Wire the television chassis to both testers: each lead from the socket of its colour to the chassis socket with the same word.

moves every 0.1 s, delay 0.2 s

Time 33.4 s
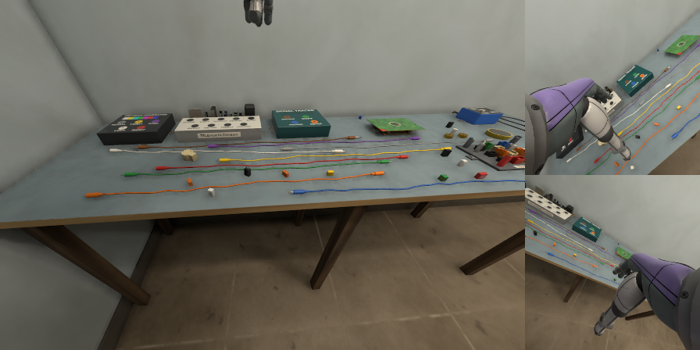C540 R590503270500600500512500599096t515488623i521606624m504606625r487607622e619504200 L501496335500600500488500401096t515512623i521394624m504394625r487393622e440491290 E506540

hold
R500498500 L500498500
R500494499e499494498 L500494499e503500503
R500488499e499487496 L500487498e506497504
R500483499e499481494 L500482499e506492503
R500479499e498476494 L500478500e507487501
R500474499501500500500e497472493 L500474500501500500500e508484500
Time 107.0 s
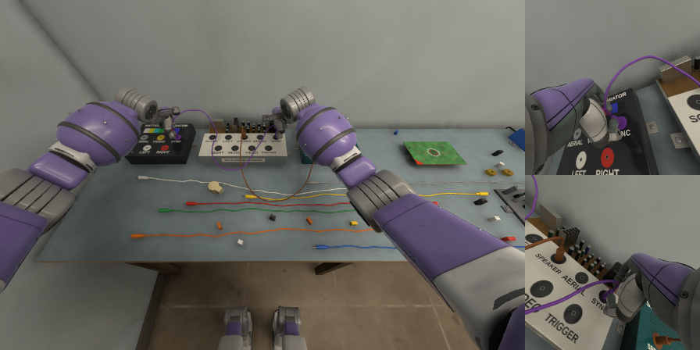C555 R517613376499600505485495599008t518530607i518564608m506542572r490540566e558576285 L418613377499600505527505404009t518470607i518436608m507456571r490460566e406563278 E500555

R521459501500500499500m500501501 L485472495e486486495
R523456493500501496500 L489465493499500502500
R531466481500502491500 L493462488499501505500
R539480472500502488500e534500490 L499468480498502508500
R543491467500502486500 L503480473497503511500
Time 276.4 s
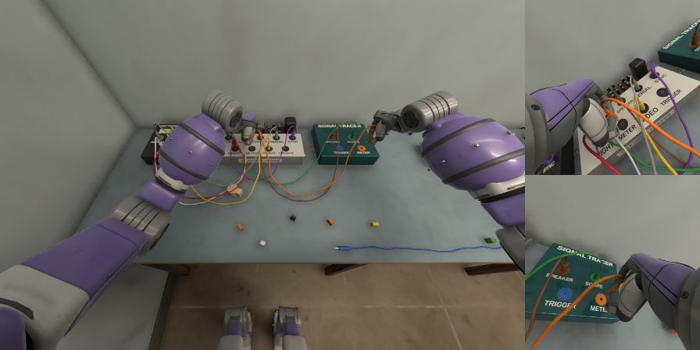C555 R594610360495600507534495594000t517535606i518557608m507545563r490543556e605568259 L492611360508600504482505402000t517464606i519443608m507455563r490457555e440586276 E500555

Rt502508496i502492495r500500499 Lt502492496i501509494m500499499
Rt501507497i501493496 Lt501493497i501508495
hold
hold
Li502508496m500500501
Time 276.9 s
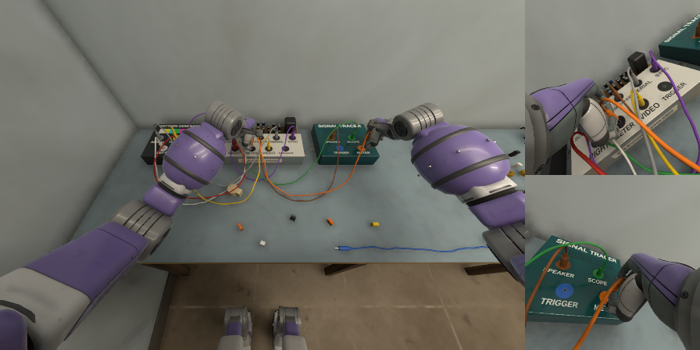C555 R594613360495600508534494594001t518535606i518557608m507545563r490543555e605569259 L491613361508600505482506402001t518465606i518443608m507454562r490457555e440586276 E500555

Rt501508496r500500501 Lt501492496
R500502500500500499500t501512494i502489494 L501502500501500502500t501488494i502512493r500500501
R500503499499500499500t502512493i503489493 L501503500503500504500t501487493
R499506499t502513493i503488493 L501505499i502513492
R500506500 L500506500501500502500
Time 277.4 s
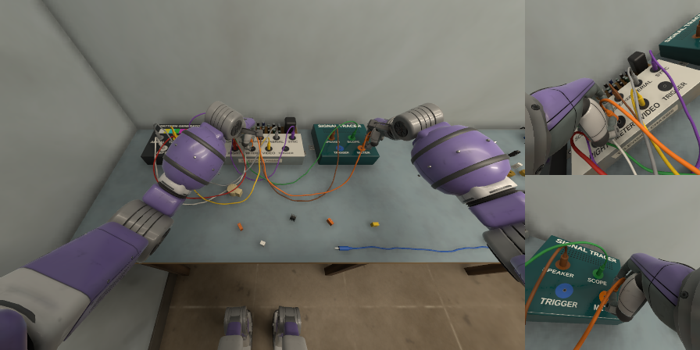C555 R594613360496600508534494594001t517535606i518557608m507545563r490543556e604569259 L491613361506600506482507402001t518465606i518443608m507454563r490457556e441587275 E500555

R500506500 L500506500
Rt503512494i494491495
hold
Ri494490494 Lt503484491i502516490
Rt504515492i497486491 Lt503481488i502518487
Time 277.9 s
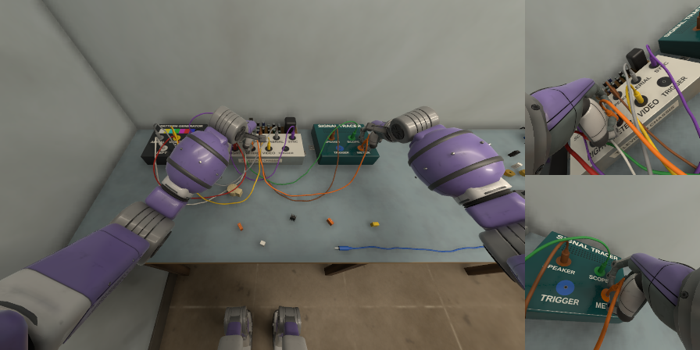C555 R594615360496600507534494594000t516536606i526556608m507545563r490543556e604570259 L491615361504600508482508402001t517464606i520443608m507454563r490457556e441587275 E500555

Rt504516490i499483489 Lt503480487i503519486
Rt503518489i503482488 Lt503479486i504520485
Rt503520487i505480486 Lt504477484i505522483
Rt503521486i505479485 Lt504476483i505523482
R500502500t503523484i505477483 L500502500t504475482i505524481
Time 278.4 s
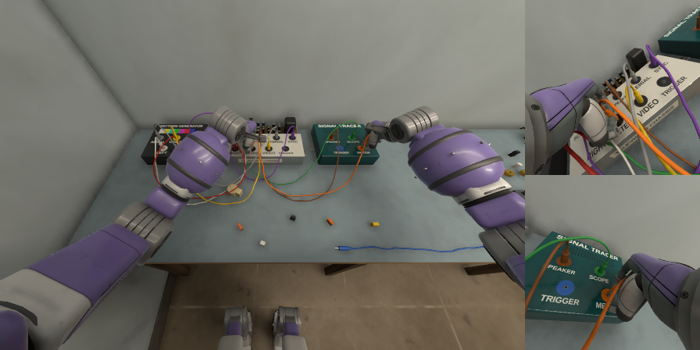C555 R594615360496600507534495594000t517536606i519558609m507545563r490543556e604570259 L491615361504600507482508402001t517464606i519443608m507454563r490457556e441587275 E500555

R500504499t504526481i506475480 L500504500i506524481
R500506499 L499506499
R500507499 L499507499
R499507499t504525482 L499507499
hold
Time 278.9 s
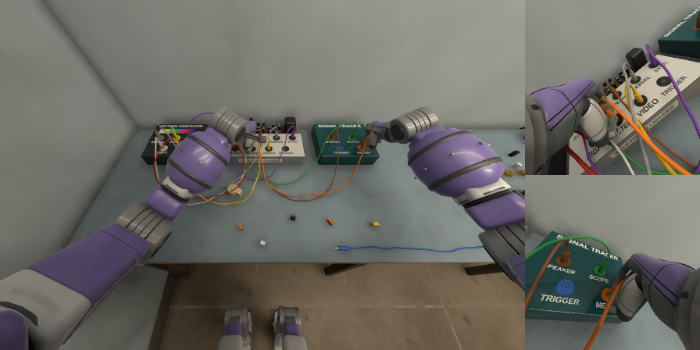C555 R594616360496600508534494594000t517536606i518558609m507545563r490543556e604570259 L491616361504600508482509402001t517464606i518442608m507454563r490457556e441587275 E500555

hold
R499503499 L499503500
R499501499t503520487i505480486m500500502r500499502 L499501500t503480487i504519486m500501502r500501501
R500500499t501507497i501493495m500499507r500498506 Lt502493497i502506495m500501506r500502506
R500499499499500499500t500496501i499505499r500498506 L500500499t501504500i500495499m500502510r500501507
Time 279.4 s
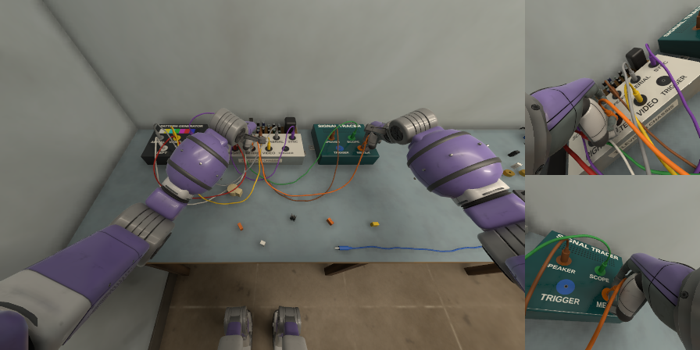C555 R594616360496600508534494594000t518536606i518558609m507545563r490543556e604570259 L491616361504600508482508402001t517464606i518443608m507454563r490457556e441587275 E500555

R499493500498500497500t500493501i499507499m500500506r500499506 L501494500499500502500t500507501i499493499m500500507r500500507
R498487501498500495500t500492502i499507500m499501504r500499505 L502487501498500503500t500508502i499493500m500500506r500501505e500489512
R499489502499500495500t500495500m499501503 L502488502498500502500t500505500i499496500e498489511
Rt500499499i500501500m500499503 Lt500501500
Ri500499500m500499503 Li500501500
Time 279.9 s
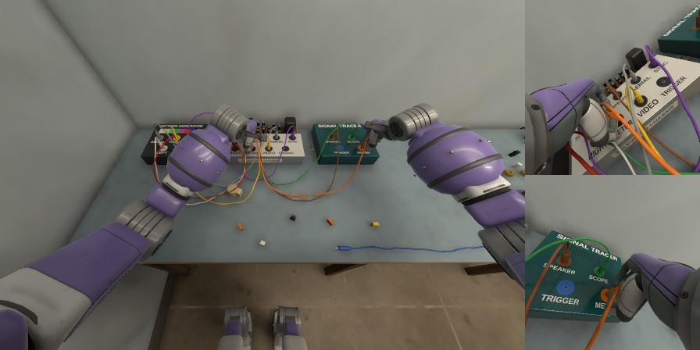C555 R594613360502600505534495594011t517529608i517565608m506544572r490540565e603569261 L492613361501600506481506402011t518471607i518435607m507456574r490460565e441585277 E500555

Rm500500501 Lt500499500
Rt500503500i500497500m500500501 Lt500497500i500502501
R502499500t500505500i501495500 Lt500495500i500505501
R504499500i501495500 Li500505500
Ri501495500 Li501506500
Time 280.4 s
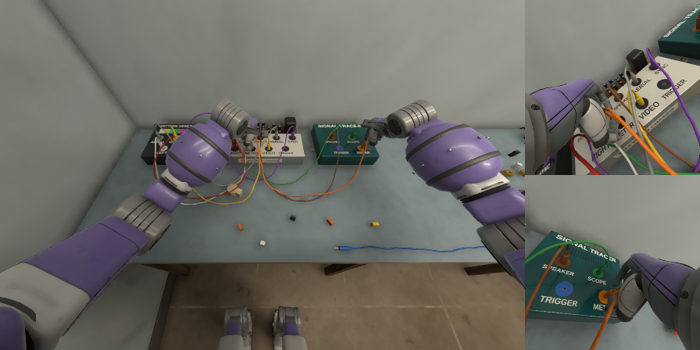C555 R595612360502600505534495594005t517533607i518562608m506543574r490540566e603569261 L492613361501600505481505402005t518468607i518438608m507456574r490460566e441585278 E500555

Ri500495500 L500500501i501506500
Rt500501500i500495500 Lt500503500i501505500
Rt500502500i500495500 Li501505500
R499502500t500503500i501495500 L500502500t500497498i500504498
R498503500t500499499i500499499 L499503499t501486493i502511492m500500497r500500498
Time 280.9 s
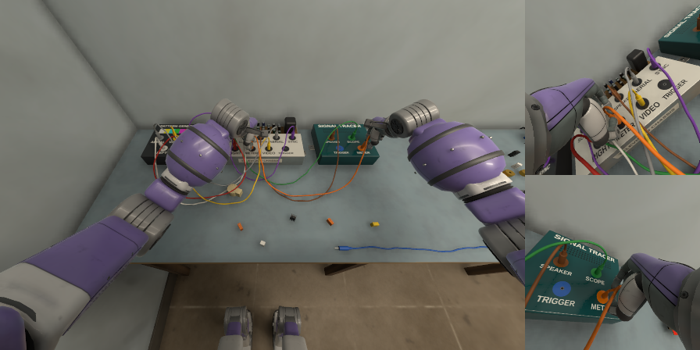C555 R595612360502600505534495594000t517535607i519555608m506543574r490540566e604569261 L492613361501600505482505402002t518468607i519445608m507456574r490460566e441584278 E500555

R498506499t501502498i501496497m500500499r500500499 L498505499t503478487i504517486r500500497
R498509499t501504498i501495497m500500498 L498508499t503476485i505521483m500500497
R499510499r500500498 L498510499t503476484i505523482m500500497r500500497
R499512499m500500498 L499512499m500500497r500500497
R500514498 L499514499m500500497
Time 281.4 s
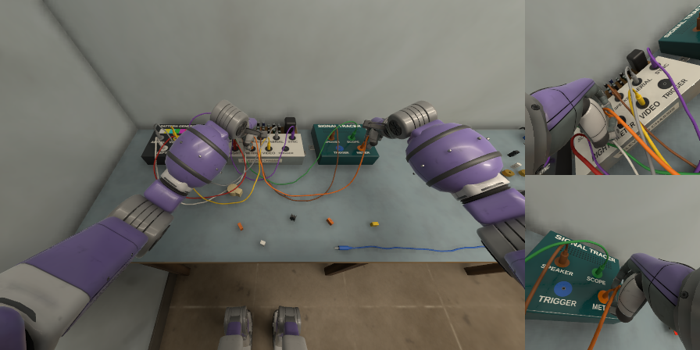C555 R595613360502600506534494594000t517535605i519554607m506543573r490540565e603570261 L491613361502600506481506402001t518466607i519445608m507456571r490460563e440585278 E500555

R500515498 L499515499m500500497r500499497
R499513498 L498513498
R499514498498500500500t501505499i501494499m500500499r500501499 L498513498t503476484m500500497r500499497
hold
Rt501506498i501493498m500500498r500501498 Lm500500497r500499498
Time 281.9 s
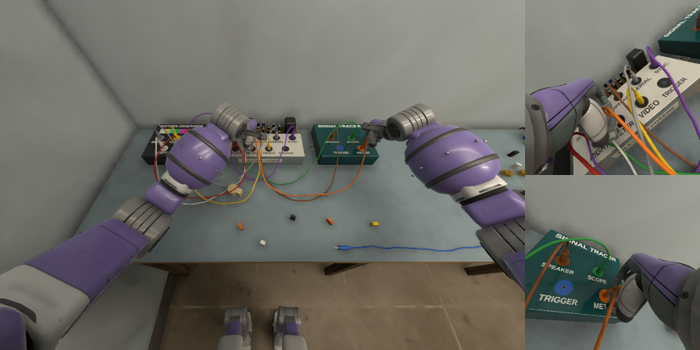C555 R595614360502600507534493594000t517536605i520554606m506544571r490541563e603570261 L491614361502600507481507402001t518466606i519444608m507456566r490459558e440585277 E500555

hold
Rt501507498i501492498
R499512498
R500508499t501509497i501490497m500500499r500500499 L499508499
R500503500 L500504500
R499500500 L500501500
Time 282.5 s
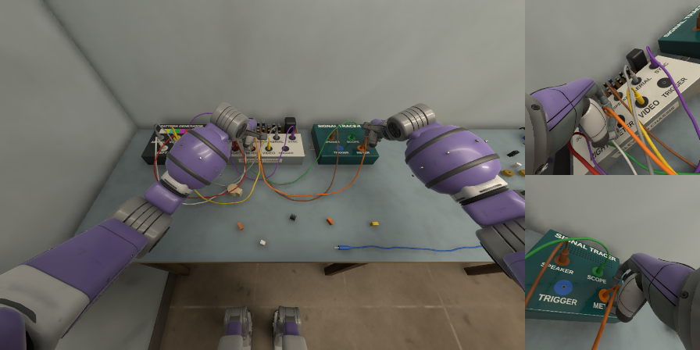C555 R595614360502600506534494594000t519536605i522554607m506544569r490541561e603570261 L491614361502600506481506402001t518466606i519444608m507456564r490458557e440585277 E500555

R499499500t500511495i496491495m500500499 L500499500
L500498500
Rt502513493i496491494r500500499
Rt502513493i496490494m500501498r500501498
R500500499t502511494i497490494m500500497r500501497
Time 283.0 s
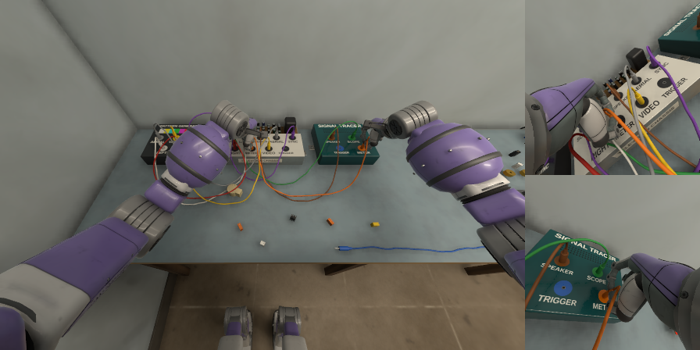C555 R595613360502600505534495594000t517536606i524553608m507544568r490541561e603569261 L491613361501600505481505402001t518466607i519445609m507456564r490458557e441585277 E500555

Rt503514492i502486491m500500497
Rt503515491i503485490m500500497r500501498
Rt503516491m500501498 L500498499
Rt503517490i503484489m500501499r500500499
Ri503483489m500500501
Rt503518489i503482488r500499500 L500498499
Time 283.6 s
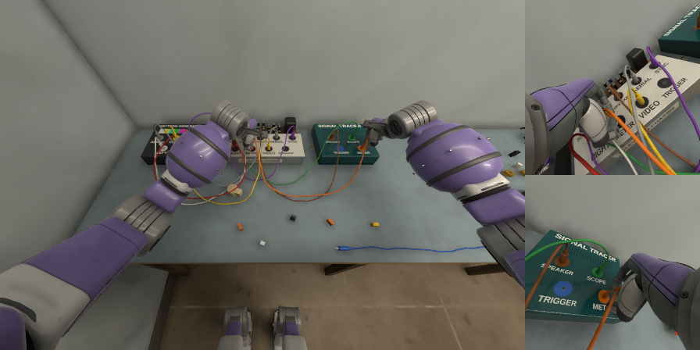C555 R595613360502600505534495594000t517536606i519554609m507544564r490543557e603569261 L491613361501600505481505402001t518466608i519445609m507456564r490458557e441585277 E500555

hold
Rt504519488i504481486r500500501
R500500499t503517489i503484488m500500501r500500501 Lt501486492i502513492
R500500500t502509495i501493494m500499504r500499504 Lt500500499i500501500
Rt501499499i499505498m500499507r500499505 L500499499t500501500i500499500
Rt501495500i499509499m500500508r500499506 Lt500503500i499498500
Rt501493501i499510500r500499505 Lt500504501i499497500
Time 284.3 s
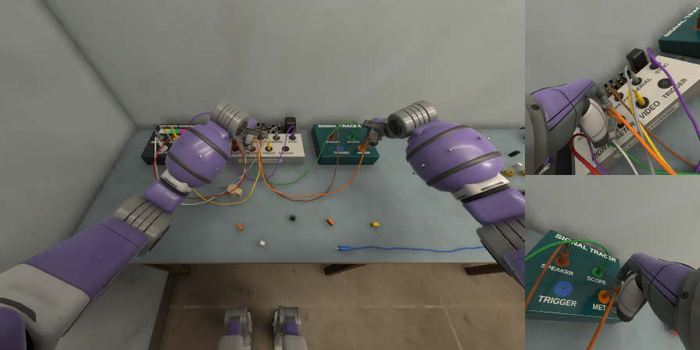C555 R595613360502600505534495594000t517536606i519554608m507543568r490541560e603569261 L491613361501600505482505402000t517466607i519445610m507456564r490458557e441585277 E500555

Rt500494501m500500502r500499504 Lt500505500i499493499m500500503r500501502
R505497498t500498500i499502500m500500501 L495497501i499493498m500500506r500501505
R513491495 L485489503t500501499m500501507r500502506
R518480494i500499500e514486494 L479476503t500499499i500498499m499500506r500501506
R516467494 L480461502500499501500m499500505r500501505
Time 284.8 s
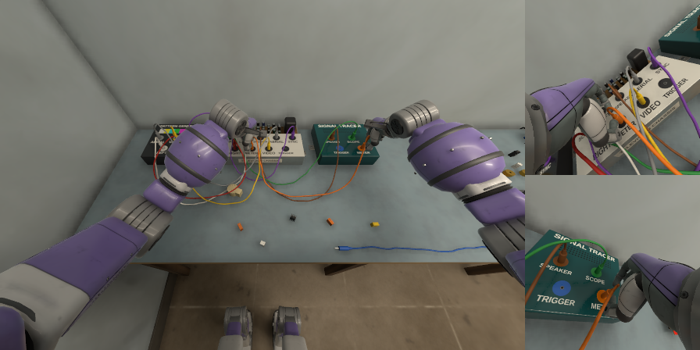C555 R598611358502600505534495594009t517530606i518564608m507543574r490540566e605568260 L488610361501600505482505402009t517471607i518437608m507457570r490460562e439584278 E500555

R516461492499499498500 L478457496500498503500
R521463487498497495500 L470465486500497507500m500500502
R527473481497494492500 L461480477499497510500
R530485476497492489500 L457491473499496512500
R533494474496491487500 L456497472499495513500e468498486
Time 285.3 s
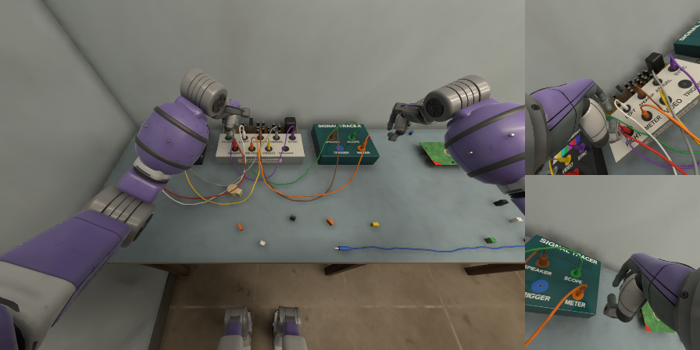C555 R609594352510599503528495596008t517530606i518563608m507543574r490540566e613559255 L472594355491599505485504401008t517470606i518436608m506457574r490460566e430580279 E500555

R533498474496491487500 L457499472499495513500
R533498474496491487500 L455499471499495514500
R533499474496492487500 L455499471499495514500
R534499473496492487500 L455499471499495514500
R532499474496491487500 L456499471499495513500
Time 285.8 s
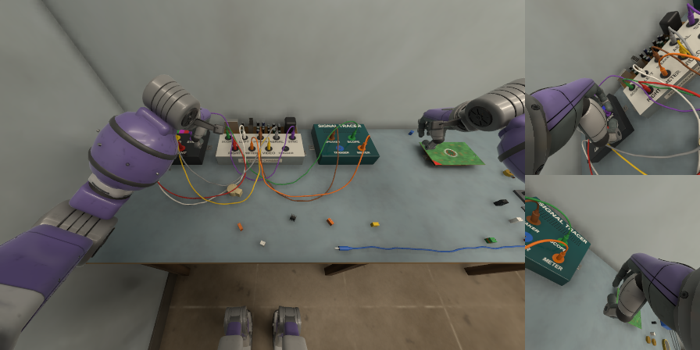C555 R625593339531595500514496599008t517530606i518563608m507543574r490540566e622548242 L451593343470595504492501400008t517470606i518436608m506457574r490460566e414579270 E500555

R527499478497492489500 L462499475499496511500
R521500483498495492500 L470499481499497509500
R513500489498497495500 L481500488499498506500
R506500496 L492500495
hold
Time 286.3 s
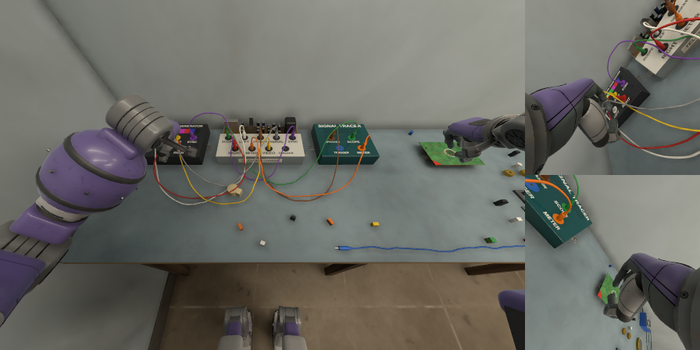C555 R638592329547588499502500600008t517530606i518563608m507543574r490540566e626535233 L433592331454589501498500400008t517470606i518436608m506457574r490460566e402576261 E500555

hold
R500500500
hold
L500501500
L500502501
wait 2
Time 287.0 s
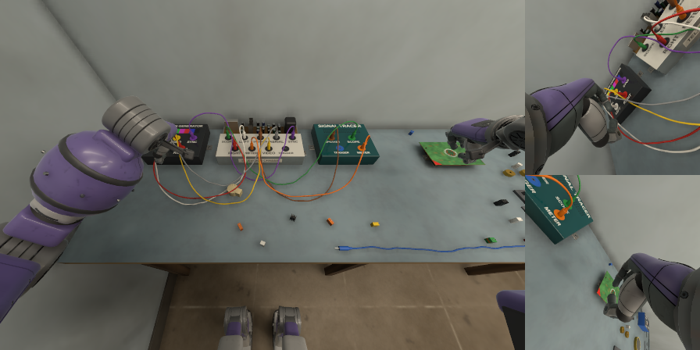C555 R638592329547588499501500600008t517530606i518563608m507543574r490540566e626534232 L432592331453588500499500400008t517470606i518436608m506457574r490460566e402576261 E500555

hold
B500499500
B500497500
B500494500
B500491500
B500487500
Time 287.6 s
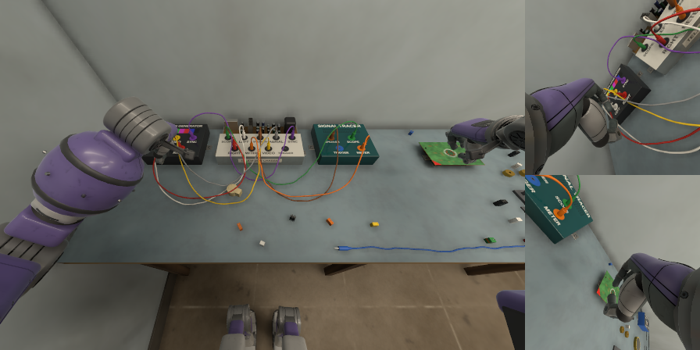C555 R638592329547588499501500600008t517530606i518563608m507543574r490540566e626534232 L432592331453588500499500400008t517470606i518436608m506457574r490460566e402576261 E500555

B500484500
B500481500
B500479500
B500476500
B500473500
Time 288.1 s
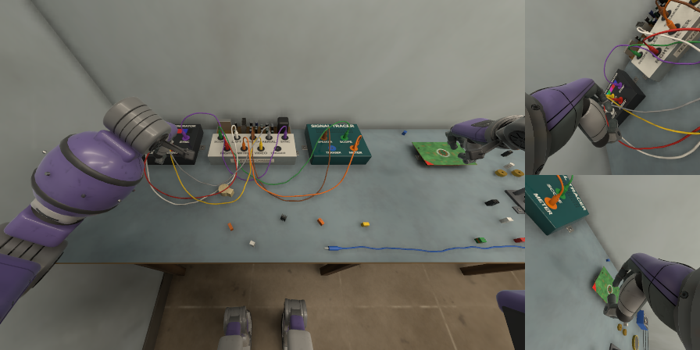C555 R638592329547588499501500600008t517530606i518563608m507543574r490540566e626535232 L432592331453588500499500400008t517470606i518436608m506457574r490460566e402576261 E500555

B500471500
B500468500
B500466500
B500465500
B500463500
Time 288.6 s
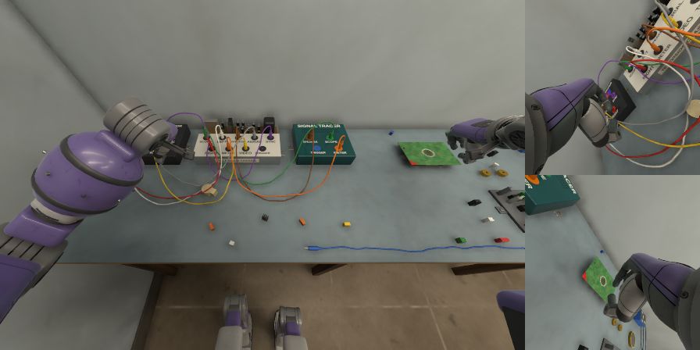C555 R638592329547588499501500600008t517530606i518563608m507543574r490540566e624534232 L432592331453588500499500400008t517470606i518436608m506457574r490460566e400576261 E500555

B500461500
B500460500
B499459500
B499459500
B500458500
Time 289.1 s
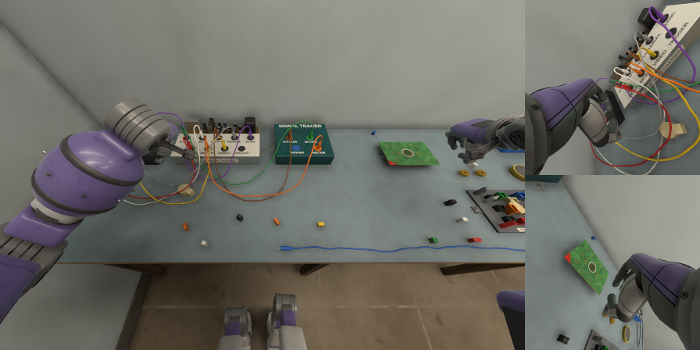C555 R638592329547588499501500600008t517530606i518563608m507543574r490540566e624534232 L432592331453588500499500400008t517470606i518436608m506457574r490460566e400576261 E500555

B500458500
B500458500
B500459500
B500459500
B500459500
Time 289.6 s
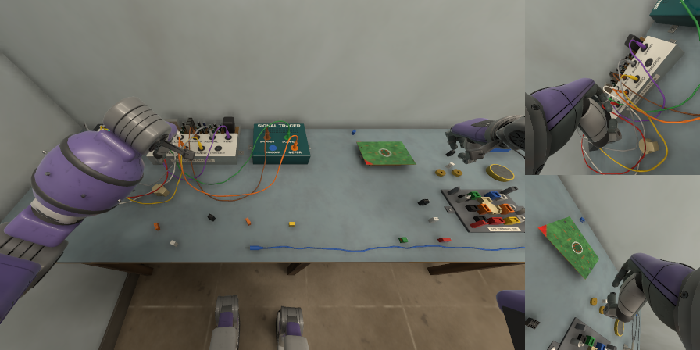C555 R638592329547588499501500600008t517530606i518563608m507543574r490540566e626534232 L432592331453588500499500400008t517470606i518436608m506457574r490460566e402576261 E500555

B500461500
B500462500
B500464500
B500466500
B500468500
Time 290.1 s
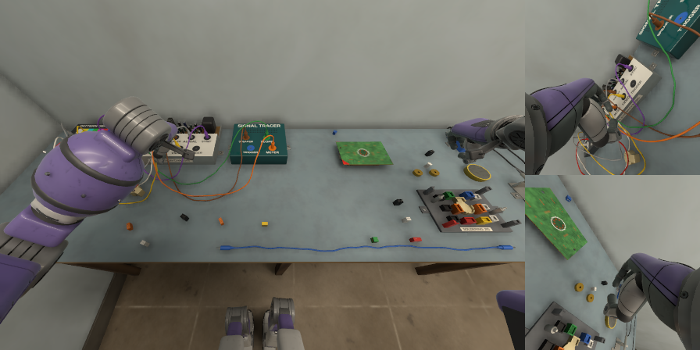C555 R638592329547588499501500600008t517530606i518563608m507543574r490540566e626535232 L432592331453588500499500400008t517470606i518436608m506457574r490460566e402576261 E500555

B500470500
B500473500
B500475500
B500478500
B500480500
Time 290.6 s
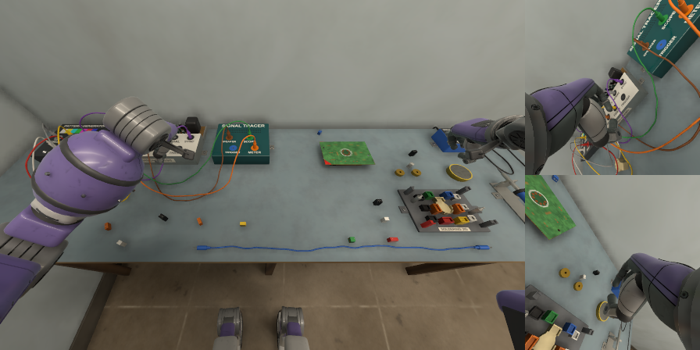C555 R638592329547588499501500600008t517530606i518563608m507543574r490540566e625534232 L432592331453588500499500400008t517470606i518436608m506457574r490460566e401576261 E500555

B500483500
B500486500
B500490500
B500493500
hold
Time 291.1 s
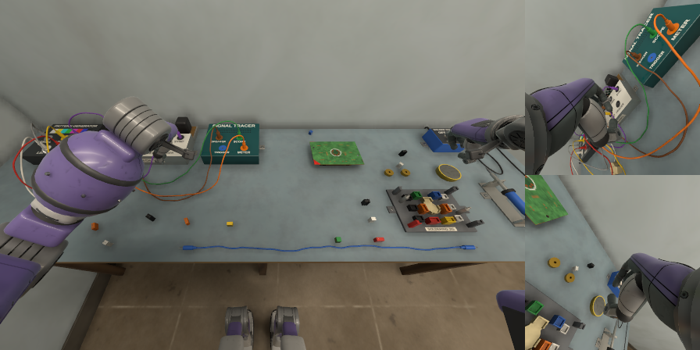C555 R638592329547588499501500600008t517530606i518563608m507543574r490540566e625534232 L432592331453588500499500400008t517470606i518436608m506457574r490460566e401576261 E500555

hold
hold
R501505487500500496500 L503505487503500503500
R503511474500500493500 L508511473506499507500
R504516459500500490500 L512516458508499511500
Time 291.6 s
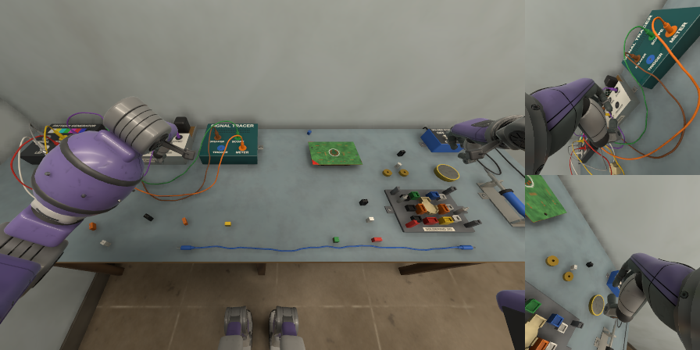C555 R639592327549587499502500600008t517530606i518563608m507543574r490540566e626533231 L433593330452588501499501400008t517470606i518436608m506456574r490460566e402576259 E500555

R504518453500501488500 L513519451509499512500
R504521449500501488500 L514521448507499512500
R504521450500500488500 L514521450504499512500e510520474
R506521448500500489500 L515521450501499512500e523532462
R506520450500501489500 L514521450498498511500e531536450
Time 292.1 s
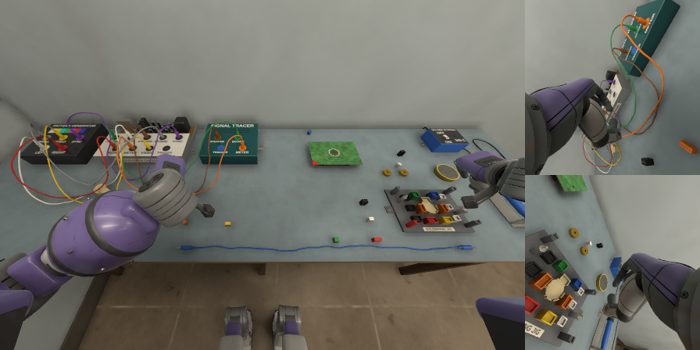C555 R641603301567574499502500600008t517530606i518563608m507543574r490540566e626515226 L439603304434574512498514401008t517470606i518436608m506456574r490460566e402584247 E500555

R506521449500501490500 L513521449494498511500e534532445
R505522452499501491500 L512521453491499510500e531522448
R504529460499500493500 L511528460491499508500e528514449
R503535469500500494500 L509535469492499506500e526508449
R502534482 L505535482e520503459
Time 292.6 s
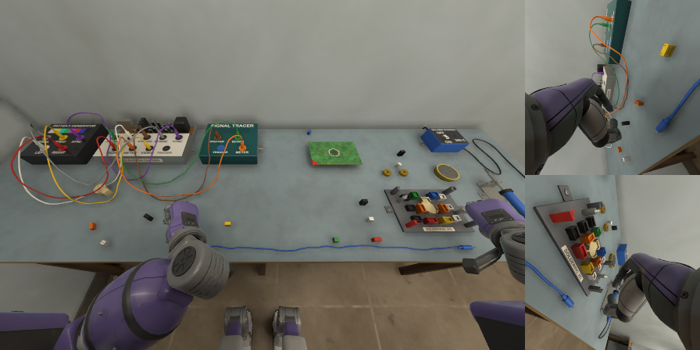C555 R644613279577564498503500600008t517530606i518563608m507543574r490540566e626515225 L444613282424564504499504400008t517470606i518436608m506456574r490460566e417597220 E500555

R501528493 L502528493498500502500e513501473
R500516499 L500517499e506500487
R500506500
hold
hold
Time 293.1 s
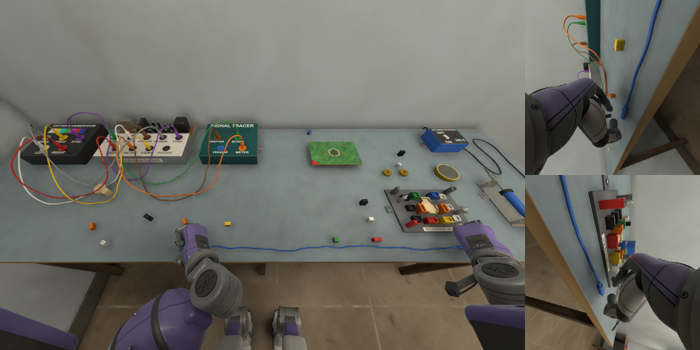C555 R644624275579562498503499600008t517530606i518563608m507543574r490540566e627526225 L445624277421561501499500400008t517470606i518436608m506456574r490460566e423598208 E500555

R500508501 L500507500e505500493
R501515501499500499500 L501515501e509501488
R501518501 L501517500e508501490
R500514500 L500514500e503500496
R499508500 L500508500
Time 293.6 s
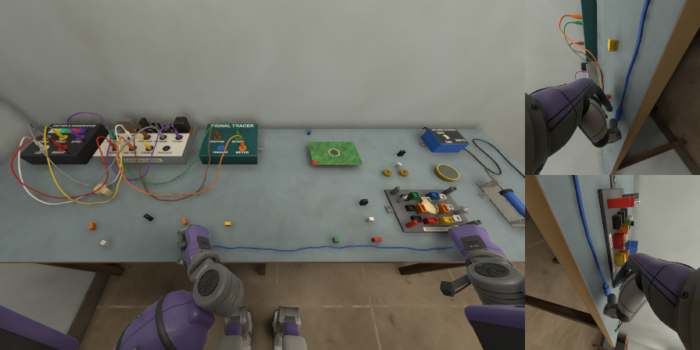C555 R645629275579561498503500600008t517530606i518563608m507543574r490540566e627530225 L445629277421561500499500400008t517470606i518436608m506456574r490460566e425598205 E500555

R500503500
L500502500500500499500
hold
hold
Rt501502500i500497500 Lt501497500i500502500
